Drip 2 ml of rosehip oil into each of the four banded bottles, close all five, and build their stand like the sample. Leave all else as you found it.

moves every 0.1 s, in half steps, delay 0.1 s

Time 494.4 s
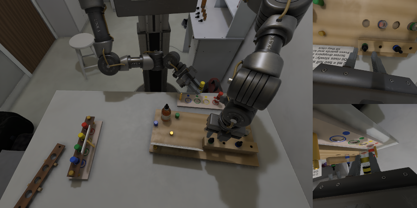C557 R556649366569553450559500581023e442621389 L556638301500600500595500469038e580547352

hold
R506502497 L500508500
R515506490498502499500 L500518500
R526514480 L499532502
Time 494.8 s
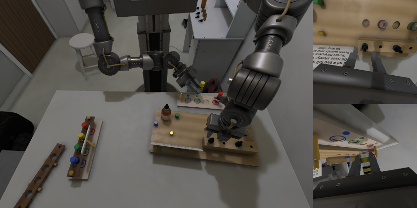C557 R556650366568553450559500581023e443621389 L556639301500600500595500469038e580547352

R536520475500500500500 L500542500
R538522471 L500538500
R537520473 L500526500
R524516484 L500510500498500499500
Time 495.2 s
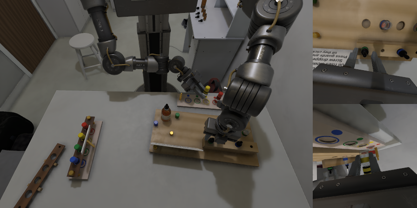C557 R563654361568553450559500580023e449620390 L556647301500600501595501469038e578552352

R511512493 L499502502498500499462
R504512498
R501512498 L500500500
R500512500
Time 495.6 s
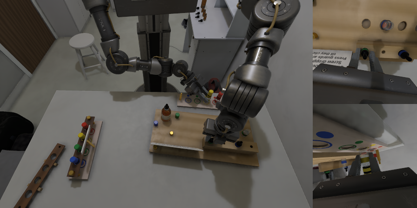C557 R567657358568553450559500581023e453619390 L556648301500600500595500469022e578553352

R500510500
hold
hold
R499502502500500500511
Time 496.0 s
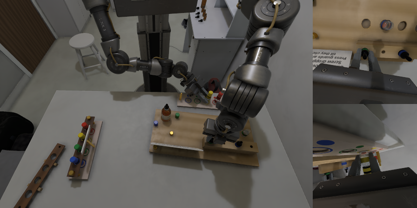C557 R567658358568553450559500581023e453620391 L556648301500600500595500469020e578553352

hold
hold
hold
L500500500
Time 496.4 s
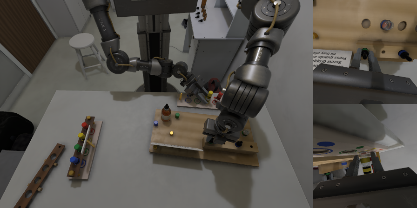C557 R567659358568553450559500581034e453620391 L556648301500600500595500469020e578553352

R494496503 L500492500
R485488510 L500482500
R479474516 L498464499
R475462518e477500489 L500452500
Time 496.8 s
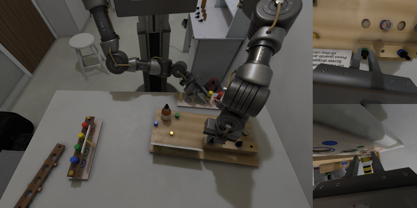C557 R565658359568553450559500581034e451620391 L556646301500600500595500469020e578552352

R483452513e482494483 L505450503500496500500
R491442507 L516458505502490501500
R499432502 L538474511502476501500e539470504
R500428500 L562490518500460500500e560480512
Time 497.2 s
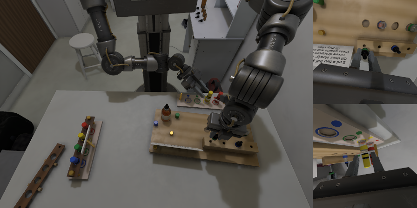C557 R561648362569553450559500581034e447619388 L557636301500600500596500472020e583546352

R503436499 L586496523500446500500
R503450499 L604500528500434500500
R502470501 L610502530502428501500
R500486500 L608500529502430501500
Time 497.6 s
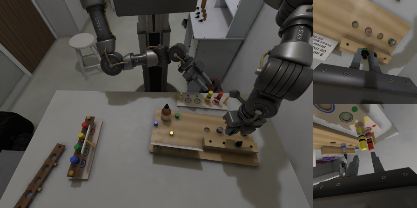C557 R561634362568553450559500581034e449617385 L574635306500600500599500511020e599544357

R498496499 L594500525500438500500
R498498499 L577500522501448498500
L551500516501466498500e532498521
L530500508500480500500e519494511
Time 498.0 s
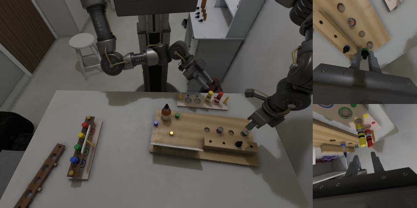C557 R562632362568553450559500581034e449617384 L595635312500600500584500554020e614546365

L512500503
hold
hold
L502510501498500499500
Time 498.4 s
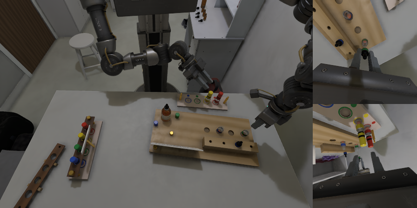C557 R562632362568553450559500581034e449617384 L599635313500600500579500561020e616546366

L502522501
L502538501
L501550498
L500550500
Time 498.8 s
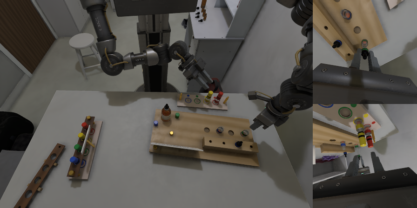C557 R562632362568553450559500581034e449617384 L599640313500600500579500561020e616548366

L498540499500504500500
L500526500500524500500
R497500501 L502520501500546500500
R488502500 L502520501501574498500
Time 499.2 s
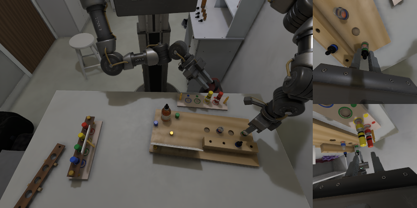C557 R561632362569553450559500581034e449617384 L599647312500600500583500556020e614553366

R473504498502498501500 L502520501501596498500e493486491
R444506497502496501500 L501518498501608498500
R414510501500494500500e405504493 L502506501500612500500
R391526503498492499500e376498497 L502506501498610499500
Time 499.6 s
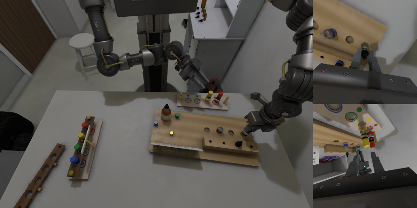C557 R555633362569553451558500581034e442618384 L599649313500600500600500494020e612550364

R376544502500490500500e358490505 L500506500500610500500
R373562502500490500500e352482515 L500506500501610498500
R374572501500492500514e361474520 L500506500501612498500e495494497
R382576503500492500500e378470526 L502506501500612500500
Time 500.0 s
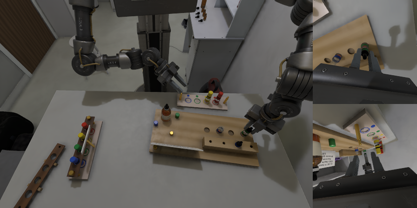C557 R529641363572553455553500585034e413616385 L599649313500600500565500424020e611545363

R396572504500492500500e400468527 L502506501500610500500e502506501
R423562501500494500500e431476522 L502506501500610500500e502510501
R449550500e461486514 L502506501500610500500
R477530500e483496509 L502506501500612500500e498500499
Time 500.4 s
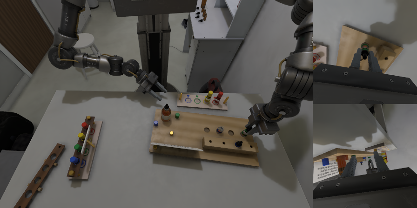C557 R507656364574553459548500588048e391610390 L599649313500600500488500401020e611545363

R492512498 L502506501501610498500e499508502
R501504498 L502506501501610498500
L502506501500612500500e502506501
L502506501500612500500
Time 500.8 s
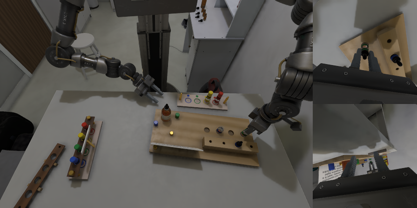C557 R504660364575553459548500588048e389609392 L599649313500600500420500440020e611545363

L502506501500610500500e502506501
L502506501501612498500e499508502
L502506501500610500500
L502506501500608500500e500500500
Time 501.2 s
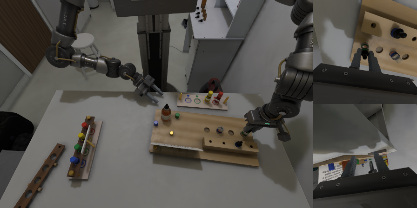C557 R504660364575553459548500588048e389609392 L599649313500600500402500519020e611546363

L502506501500610500500e502508501
L502506501500610500500e503510502
L502506501500610500500
R500500500 L502506501500604500500e500502500
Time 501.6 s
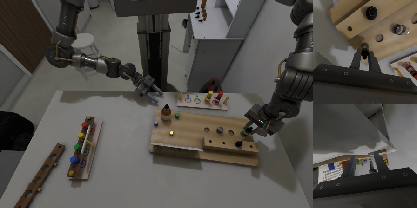C557 R504660364575553459548500588048e389609392 L599649313500600500446500584020e611546363

L503506499500592500500
L503506499500562500500
L502506501500536500500
L502506501500516500500
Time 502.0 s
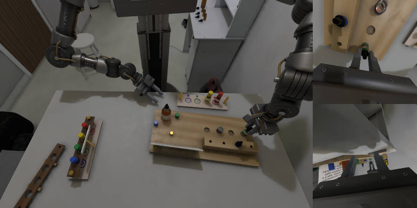C557 R504660364575553459548500588048e389609392 L599649313500600500507500600020e610544362

hold
hold
hold
hold
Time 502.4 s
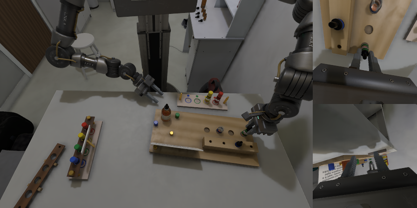C557 R504660364575553459548500588048e389609392 L599649313500600500514500599020e610544362

hold
R502500497
hold
hold
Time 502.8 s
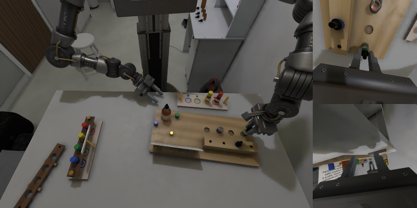C557 R504660364575553459548500588048e389609391 L599649313500600500514500599020e610544362

hold
L502498501
R500502500502498501500 L500488500
L498466496500496500500
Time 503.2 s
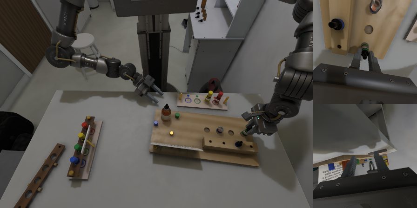C557 R504660364575553459548500588048e389609391 L599649313500600500514500599020e610544362

R499500502500500500500 L491444495500490500500
L473428487500470500500
L454424480500448500500
L432422469500424500500
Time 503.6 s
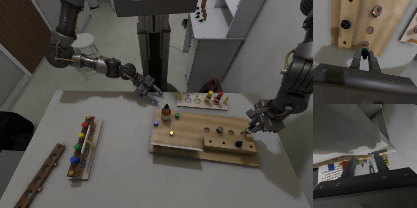C557 R504660364575553460547500588048e389609391 L597639311500600500503500600020e611537362

R501500498 L418424466500406500500
L409434470500396500500
L407448480500392500500e438484475
L408468490500390500500e437480477
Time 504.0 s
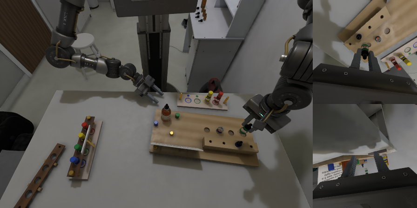C557 R504660363575553460547500588048e389609391 L580623305500600499442501581020e602532358

L410484499500390500500e444484481
L413496509499390502500e453492486
L413500518499390502500e462500489
L417498528499392502500e470508492
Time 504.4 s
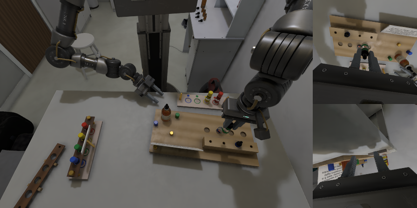C557 R504660364575553460547500588048e389609391 L561619304501600500401501514020e590529354

L418500538502392501500e470508492
L421500548502392501500e474506494
L418500556500392500500
L421500563500394500500
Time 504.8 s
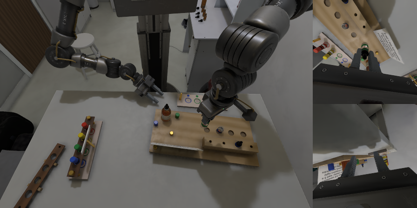C557 R504660363575553460547500588048e389609391 L543619312500600500421500439020e584530352

L426500568500400500500e476510493
L431502573502404501500e475490495
L432500581502404501500e468486495
L434500589502404501500e465490496
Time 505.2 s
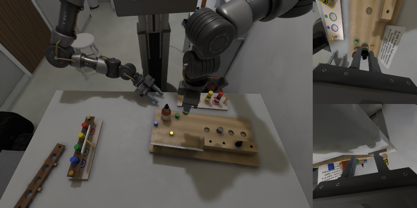C557 R504660363575553460547500588048e389609391 L527619326500600499484499401020e578532351

L434498593500406500500e456486495
L438504598500406500500e449490496
L440512602502410501500e438486499
L444526604502414501500e427488501
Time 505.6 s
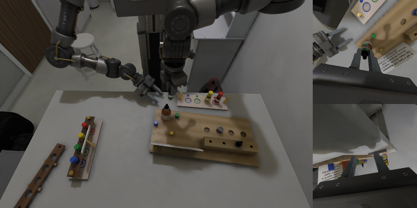C557 R504660363575553460547500588048e389609391 L513619346501600499550499414020e569530350

L458542584502432501500e436516502
L471558557502454501500
L487572527502476501500
L498578508500490500500
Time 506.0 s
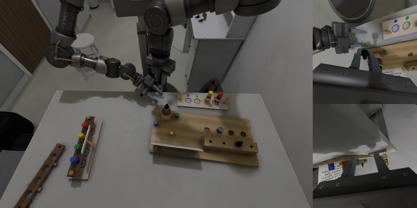C557 R504660364575553460548500588048e389609391 L503628363501600500585499448020e556533350

L502578501
L500572500
L500560500
L500546500
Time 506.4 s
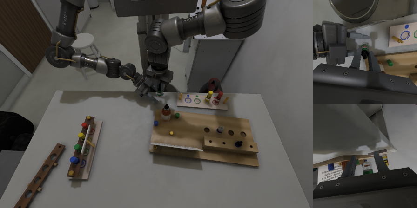C557 R504660363575553460547500588048e389609391 L503644365501600500588499452020e554547351

L502528501
L500512500
hold
hold
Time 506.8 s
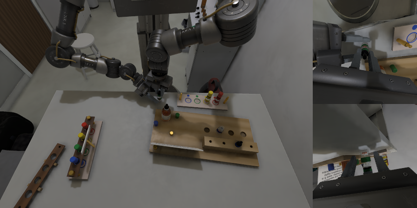C557 R504660364575553460547500588048e389609391 L503651365501600500588499452020e554552352

hold
R500500500500500500460
R500500500500500500460
R500500500500500500460
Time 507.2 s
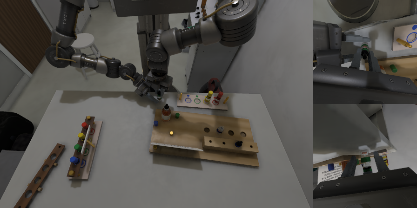C557 R504660364575553460547500588048e389609391 L503651365501600500588499452020e554552352

R500500500500500500460
hold
hold
L500502500500502500500
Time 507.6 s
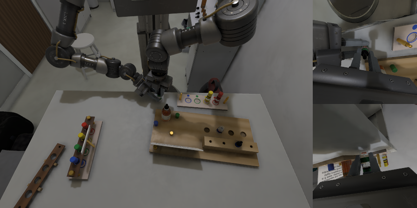C557 R504660364575553460547500588023e389609391 L503651365501600500587499452020e554552352

L500502500502514501500
L500502500502530501500
L500502500500558500500
L500502500500586500500
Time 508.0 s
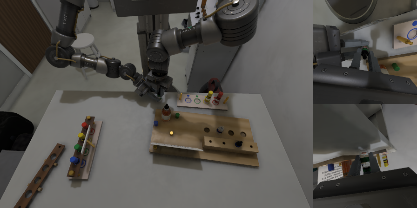C557 R504660364575553460548500588023e389609391 L503651364500600500582500443020e554552352

L500502500500604500500
L500502500500610500500
L500502500500610500500e491488499
L500502500500612500500
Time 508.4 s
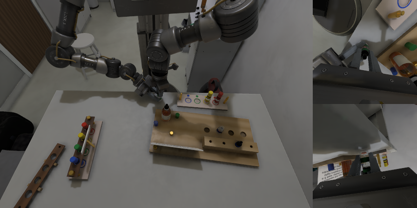C557 R504660364575553460547500588023e389609391 L503651364500600499526500403020e552548351

L499502502500610500500e497502501
L499502502500612500500e499508502
L499502502500612500500
L499502502500612500500e497502501
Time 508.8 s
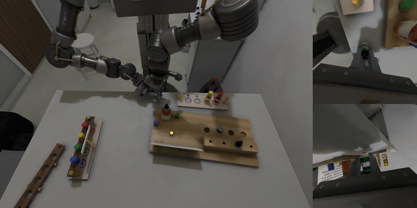C557 R504660364575553460547500588023e389609391 L503651364500600500447500415020e552548351

L499502502500612500500
L501502503500610500500e502510501
L501502503500610500500
L502502501500612500500e502508501
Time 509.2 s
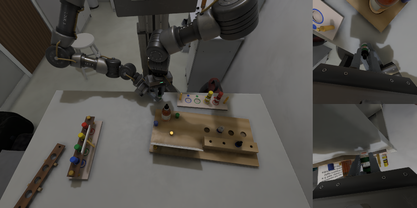C557 R504660364575553460547500588023e389609391 L503651364500600500402500481020e551547351

L502502501500610500500
L502502501500610500500e500500500
L502502501500610500500e500502500
L502502501500610500500e504508500
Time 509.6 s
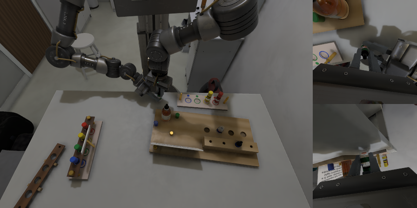C557 R504660364574553460547501588023e389609391 L503651364500600500419500559020e551547351

L502502501500610500500e504506500
L502502501500610500500
L502502501500606500500e503500499
L502502501500602500500
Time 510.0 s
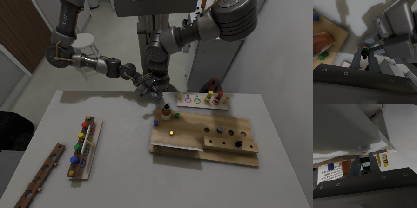C557 R504660364574554460547500588023e389609391 L503651364500600500487500599020e551547351

L502502501502578501500
L502502501502554501500e504504500
L502502501500532500500
hold
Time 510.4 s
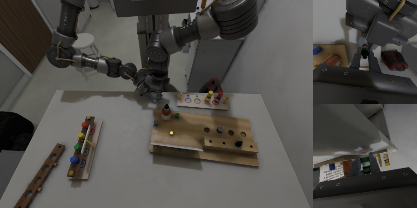C557 R504660363574553458550500587023e390610392 L503651364500600500541500591021e551547351

hold
L501502503500502500511
hold
hold
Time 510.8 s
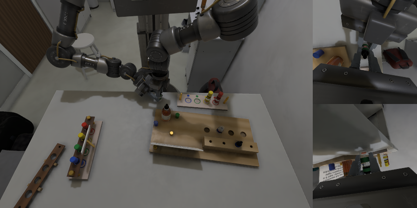C557 R504660364574553458549500587023e390610392 L503651364500600500545501589020e551548351

hold
hold
L500492500
L500482500
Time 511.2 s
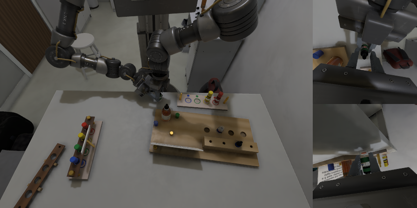C557 R504660363575553460547500588023e389609391 L503652365500600500546500589031e551548351

L504464498
L506448494500502500500
L514436480500504500500
L526428464501506498500
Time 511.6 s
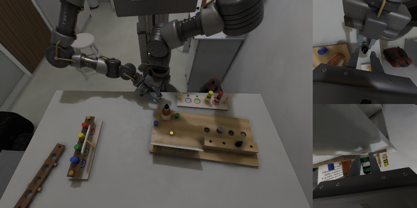C557 R504660364575553460547500588023e389609391 L503645364500600499547501588031e553542351

L544432440501510498500
L556444424500514500505
L564464415500514500500
L563482416500514500500
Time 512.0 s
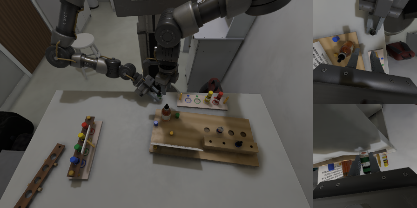C557 R504660364575553460547500588023e389609391 L512631352500600500553500585031e564529350

L553502429500512500500
L537520450500510500500
L522542471
L510558487
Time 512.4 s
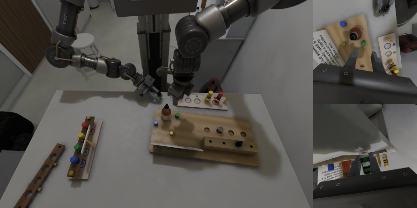C557 R504660364575553460547500588023e389609391 L523630337500600500561500579036e573527351

L502568497
L500570500
L499560502
L499546502
